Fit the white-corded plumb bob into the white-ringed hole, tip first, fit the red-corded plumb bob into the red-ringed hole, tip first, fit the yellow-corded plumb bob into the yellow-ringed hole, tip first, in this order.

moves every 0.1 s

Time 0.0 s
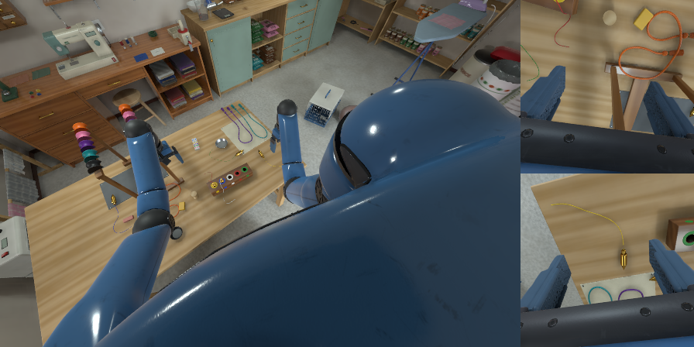C562 R525681392500600500419500441094e532646316 L398669354500600500419500441094e426625280

R500500500500500500460
R493502497500500500460 L498499492501500501500
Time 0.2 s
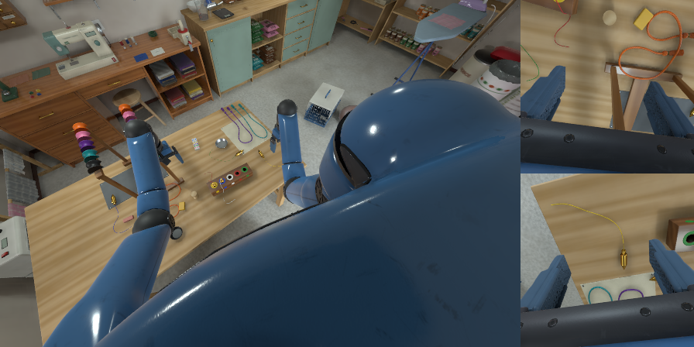C562 R525681392500600500419500441094e532646316 L398669353500600500419500441094e426625280

R483505493500500500460 L495499481503500502500
R471509488500501500500 L491499469505500503500
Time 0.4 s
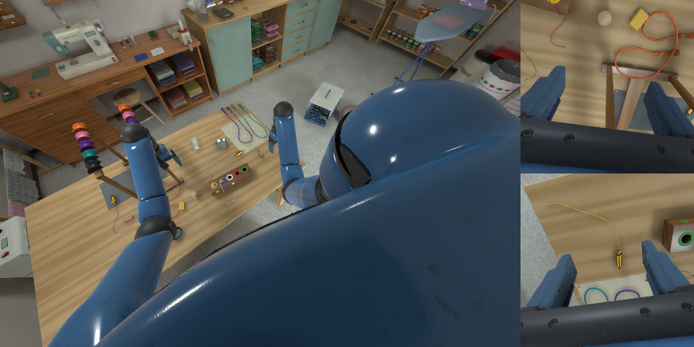C562 R520683390500600500419500441071e531647314 L397669348498600503419500441094e426629275

R461512484500501500460 L488498459506500504500
R457513482500501500469 L486498453507500505500
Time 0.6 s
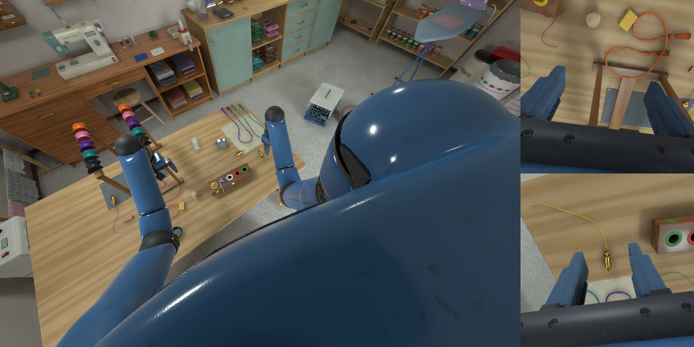C562 R511685386501600500419500442042e529647312 L394669339494599508419500441094e427636267

R456514482 L486499452507500505500
R456514483500501501500 L487499453506500505500
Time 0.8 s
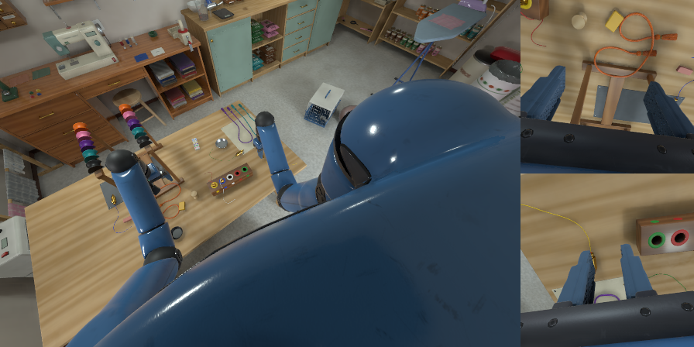C562 R501689383501600500418500443033e527648310 L391668329491599514419501441094e429642258

R456515483500501501500 L487499454506500506500
R456515483500501501500 L487498454507500506500
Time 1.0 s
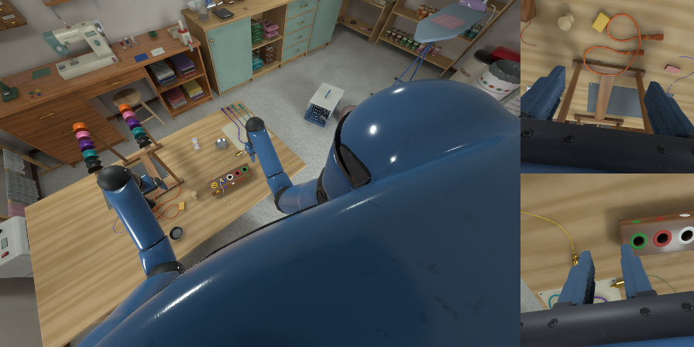C562 R491692379500600500418500443033e524648308 L388668318486597519419500441094e432646248

R456514483500501500500 L486498454507500505500
R456514483500501500500 L487498459506500504500
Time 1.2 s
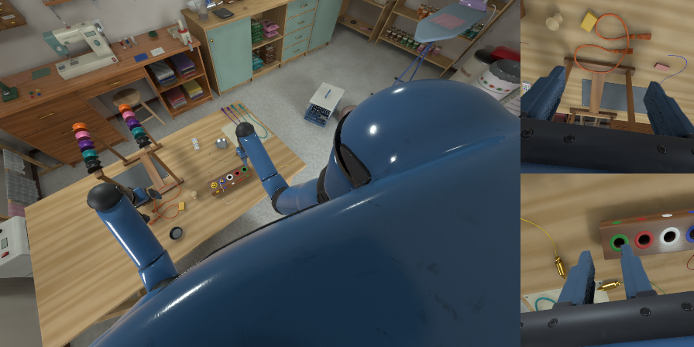C562 R481695375501600500417501444033e521648307 L385667308483595525419500441094e435650238

R456514483500501501500 L490499466504500504500
R456514483500501501500 L494500479503500503500
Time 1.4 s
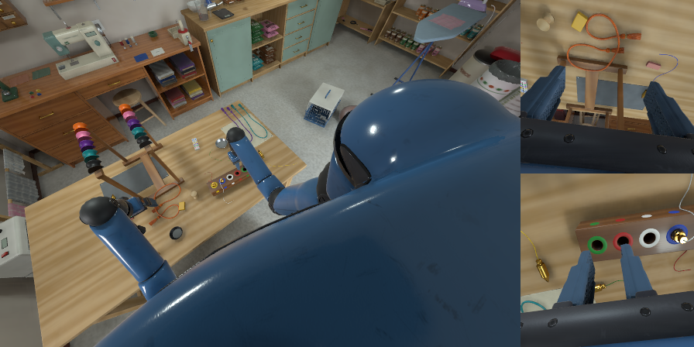C562 R472699371501600500417500445033e519648307 L384667302480594528419500441094e438651232

R456514484500501501500 L498500492
R456515484500502501500
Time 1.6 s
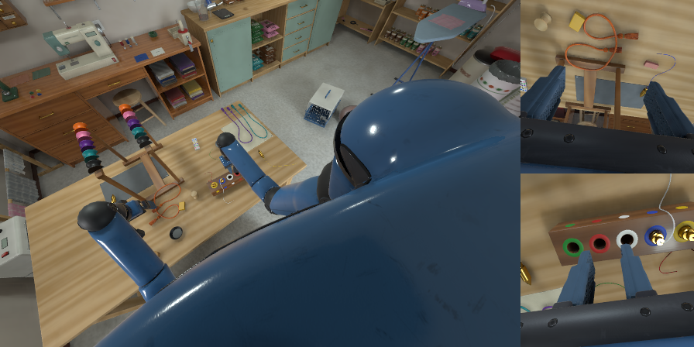C562 R462702367500600500416500446033e515647307 L383667301480594528419500441094e439652230

R456515484
R461512485
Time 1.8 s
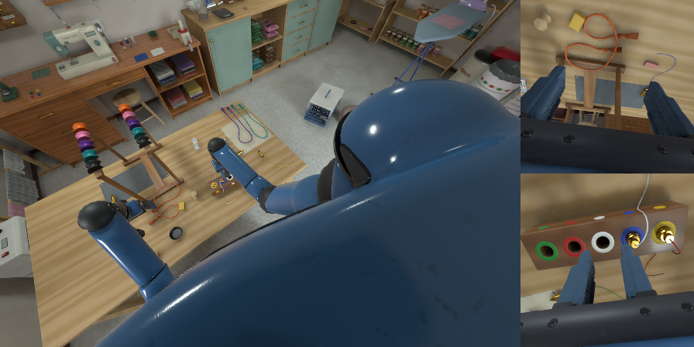C562 R452705363500600500416500446033e510646307 L383667301480594528419500441094e439652230

R469509488
R481505492500501500500
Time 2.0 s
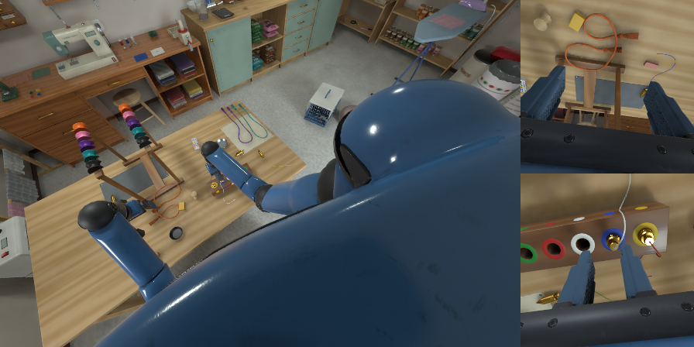C562 R446707361500600500416500447033e507644308 L383667301480594528419500441094e439652230

R493501497
R499500500500500501500
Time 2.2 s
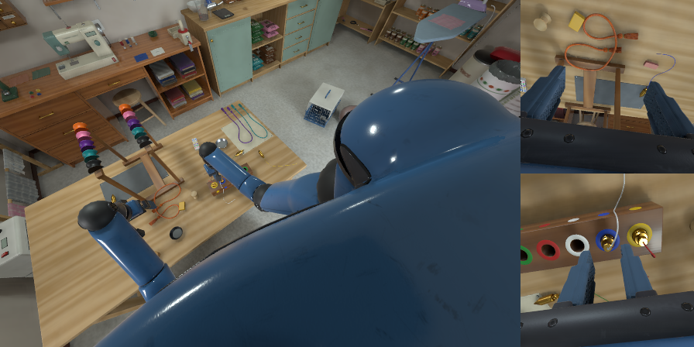C562 R446707361501600500415501447033e505644308 L383667301480594528419500441094e439652230

hold
hold
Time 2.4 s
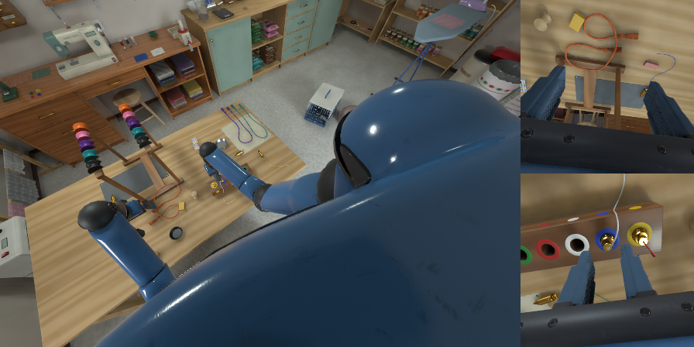C562 R445707361500600500415500447033e505644308 L383667301480594528419500441094e438652230

hold
R500506500
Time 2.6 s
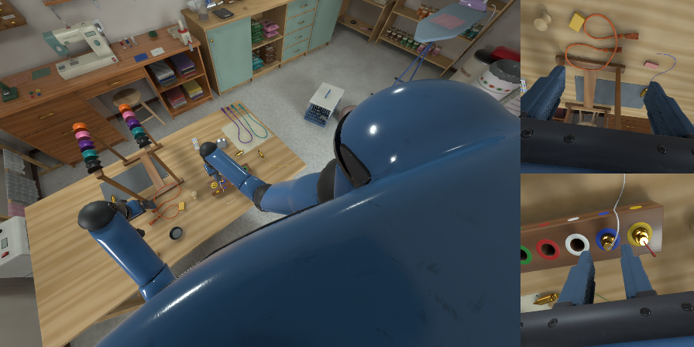C562 R445708361500600500415500447033e505644308 L383667301480594528419500441094e439652230

R500512500
R499516501
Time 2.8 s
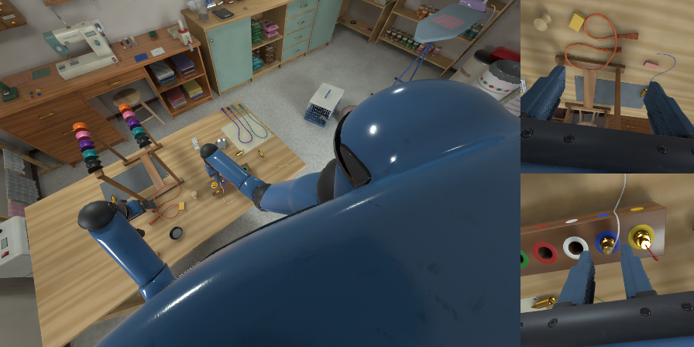C562 R445711361500600500415500447033e505644309 L383667301480594528419500441094e439652230

R499517501
R500517500
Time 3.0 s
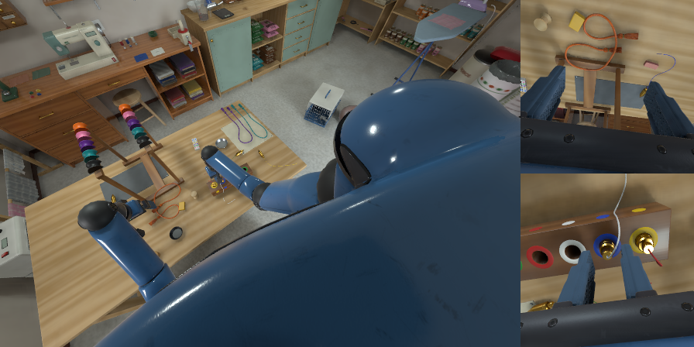C562 R445715361500600500415500447033e504643309 L383667301480594528419500441094e439652230

R500516500
R500513500
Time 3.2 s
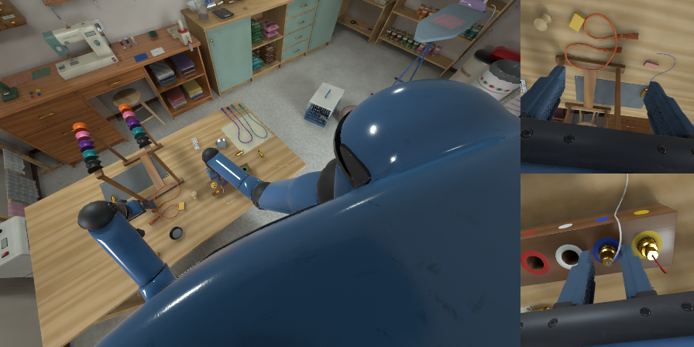C562 R445718361500600500415500447033e504643309 L383667301480594528419500441094e439652230

R500510499
hold
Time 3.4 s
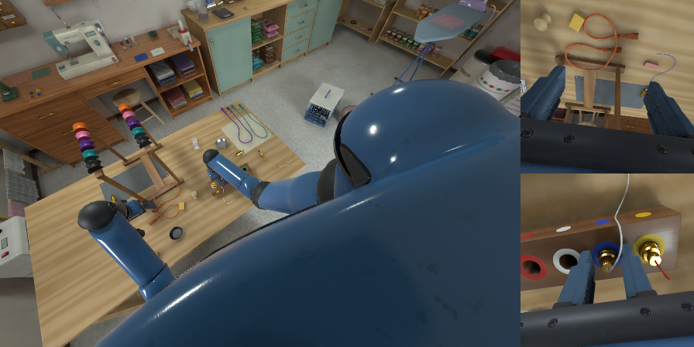C562 R445720361500600500415500447033e503642310 L383667301480594528419500441094e439652230

R500501500
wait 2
R500499500500500500467
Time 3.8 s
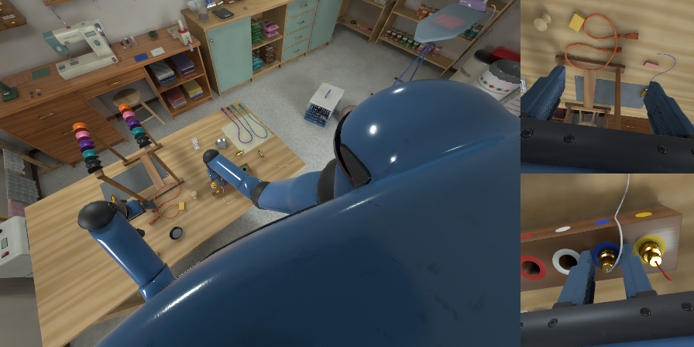C562 R445720361500600500415500447033e503642310 L383667301480594528419500441094e439652230

hold
hold
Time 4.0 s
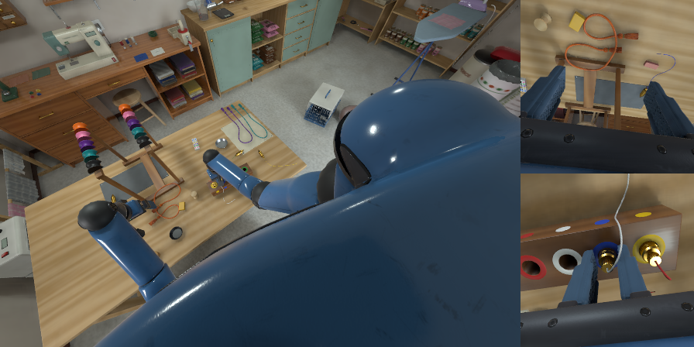C562 R445720361500600500415500447020e503642310 L383667301480594528419500441094e439652230

hold
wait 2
R500499500
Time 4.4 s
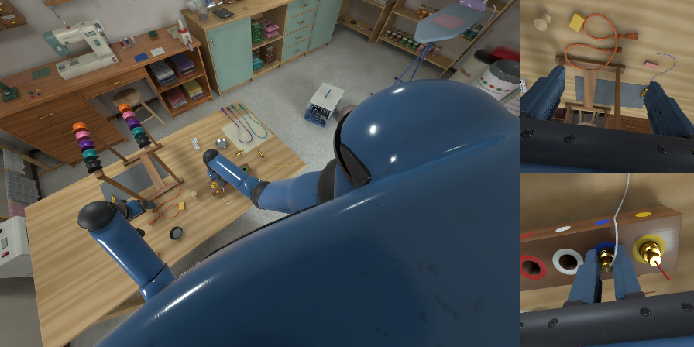C562 R445720361500600500415500447019e503642310 L383667301480594528419500441094e439652230

R500493500
R500486500
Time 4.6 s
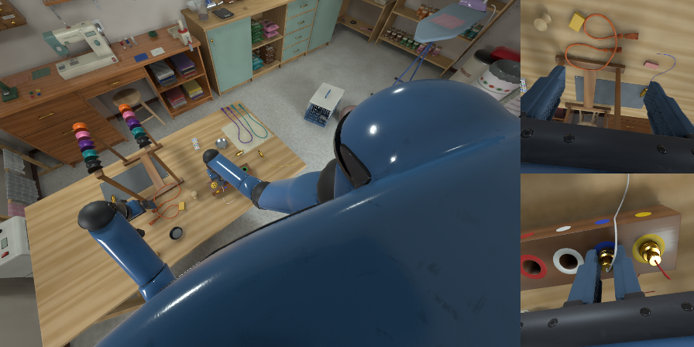C562 R445719361500600500415500447019e504643310 L383667301480594528419500441094e439652230

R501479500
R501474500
